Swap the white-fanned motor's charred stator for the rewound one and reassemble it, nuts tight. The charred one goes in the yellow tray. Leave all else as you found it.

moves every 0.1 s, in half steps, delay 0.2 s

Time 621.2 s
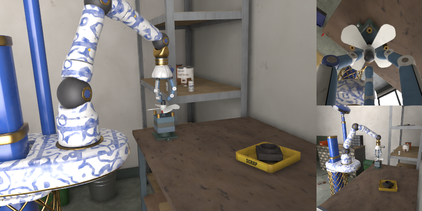C513 R501561561500600500549500413034t500476647i522512647m478513647e446464511

hold
hold
Rt500503500i497498500m502498500
Rt500505500i495497500m504497500
Rt500505500m504497500
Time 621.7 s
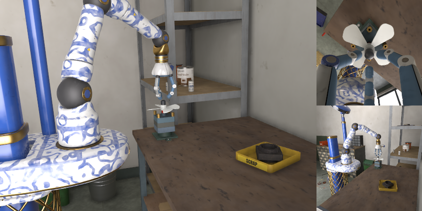C513 R501560561500600500549500413033t500476647i521512647m478513647e446463511

Rt500505500i495497500m505497500
Rt500505500i495497500m505497500
Rt500505500i495497500m505498500
Rt500505500i495497500m505497500
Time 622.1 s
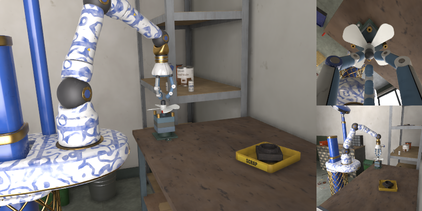C513 R501560561500600500549500413020t500482647i516509647m484509647e446463511

Rt500505500i495497500m505497500
Rt500505500i495497500m505497500
Rt500505500i494497500m505497500
Rt500505500i494497499m505497500
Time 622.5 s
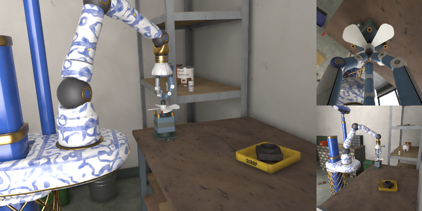C513 R501560561500600500549500413008t500488647i510506647m489506647e446463511

Rt500505500i495497499m505497500
Rt500502500i498499499m502499499
R500504500t500504498i493496497m506497497
R500508500t500505497m506496496
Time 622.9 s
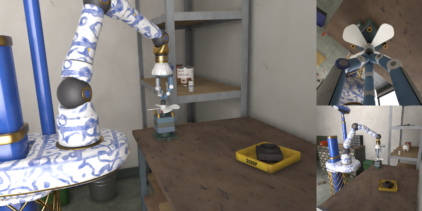C513 R501560561500600500549500413000t500492647i507504648m493504648e446463511

R500510500
R500510498i493496496
R500510498t500504498m506497497
R500514500e497504508
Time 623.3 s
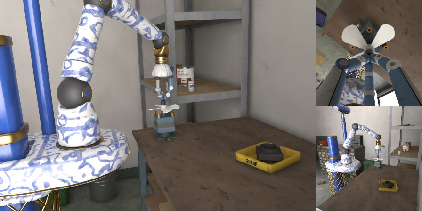C513 R501561561500600500549500413000t500492647i506503648m493503647e446464511

R498518502e497506510
R498520502
R500524500i493497497
R500526500t500504498
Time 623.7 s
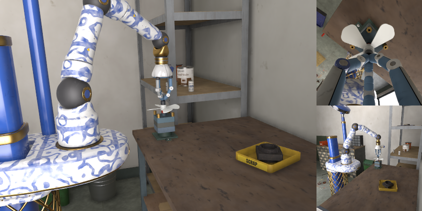C513 R501562561500600500549500413000t500492647i506503647m493503646e446464512

hold
R498526502500500502500t500507497i490496496m508497497
R498518502
R498508502
R498500502m509497496
R500494500i490495495
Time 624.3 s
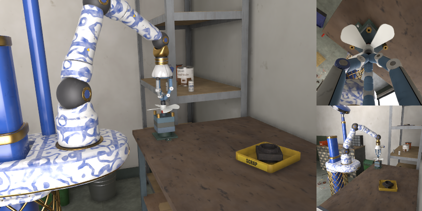C513 R501562560500600500549500413000t500492647i506502647m493502646e446464512

R500492500
Rt500507496
Rt500508496i489494493m510495494
Rt500509496i488493493m511494494
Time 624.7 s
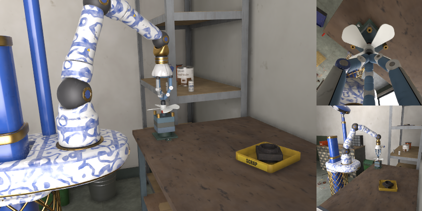C513 R501561561500600500549500413000t500492647i506503648m493503647e445464511

Ri488493492
R500498498t500502497i495497495m505498496
Rt500490499i507505498m493504499
R500498500t500482499i516510499m485509499
R500500500m485509501
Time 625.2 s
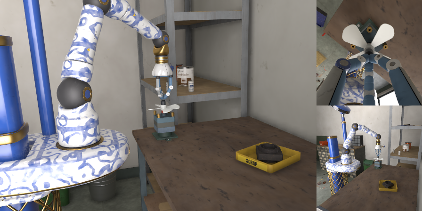C513 R501560561500600500549500413000t500491646i506504646m493504646e445464511

R500508500i512507501
R500516500
R500518500i502501500
R500516500t500500501
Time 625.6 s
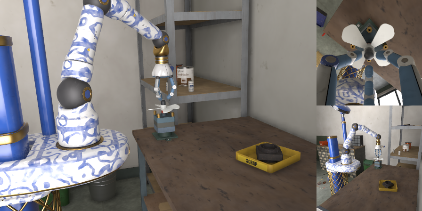C513 R501562561500600500549500413033t500475646i521513646m479512647e446464512

R500516500
R500516500
hold
hold
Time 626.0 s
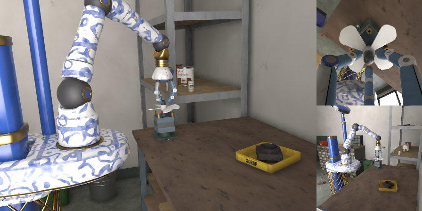C513 R501566561500600500549500413034t500475647i521513646m478512647e446465513

R498500500
hold
R500500500t500504500i499499501m503499500
Rt500506500i497497501m505497500
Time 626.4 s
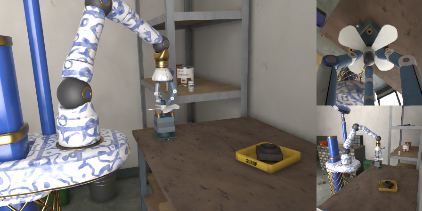C513 R501566561500600500549500413034t500475647i522513646m478512647e446465513

Rt500506500i496497500
Rt500506500i495497500m505497500
Rt500506500i494497500m505497500
Rt500506500i495497500m505497500
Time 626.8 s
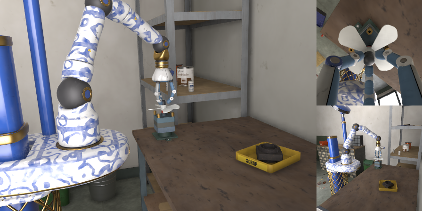C513 R501566561500600500549500413024t500481647i518510647m483510647e446465513

Rt500500499i495497499m501500499
Rt500505497i495497497m506497497
Rt500513494i486492492m515491492
Rt500517492i482490489m519489489
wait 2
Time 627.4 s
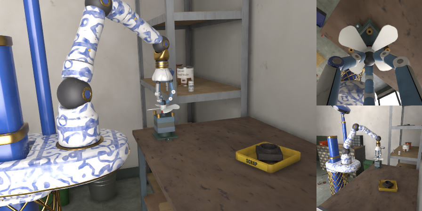C513 R501566561500600500549500413016t500485647i514508647m486509647e446465513

R500496498t500514493
Rm518489489
R500494500t500515492i482489489m519488488
Rt500517491i480488487m521487486
Rt500519490i477487485m523486485
Rt500520489i476486484m524485483
hold
Rt500515492i482490489m519488488
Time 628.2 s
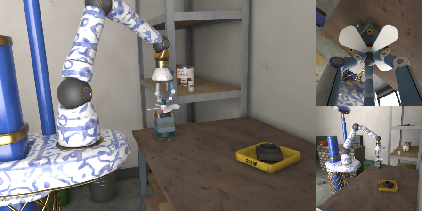C513 R501566561500600500549500413016t500485646i514508646m486508647e446465513

R500500498t500505498i494496497m507496497
R500502498500498500500t500499500i501500500m500501500
Rt500499500i501501500m499501500
Rt500499500i501501500m498501500
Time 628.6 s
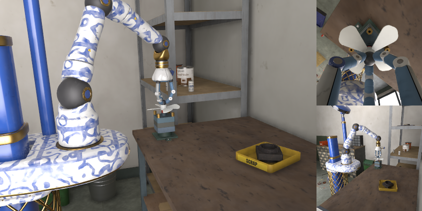C513 R501566561500600500550500413018t500484647i515508647m485509647e447465513

R500500500t500498500i502501500m498501500
R500498500t500494499i505503499m495503499
R500488500t500487499i509505500m491505500
R500476500t500484500i513508500m487507500
R500454500t500483500i515509500m485509500
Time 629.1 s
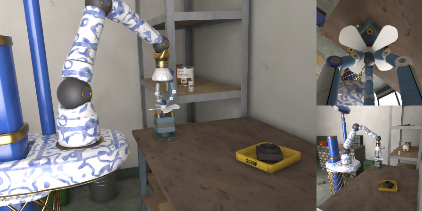C513 R501565561500600500550500413030t500477646i520511646m480511646e446465513

R498434498t500486500i514508500m487508500
R495418493
R492414489t500495500m495503500
R484416482
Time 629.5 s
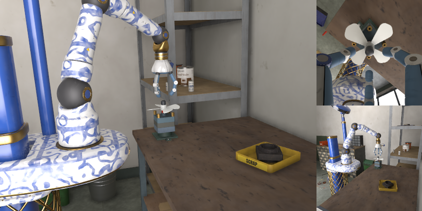C513 R501552560500600500550500413065t500459647i535520647m465520647e444462508

R479422477
R481438479
R486458486
R493480493
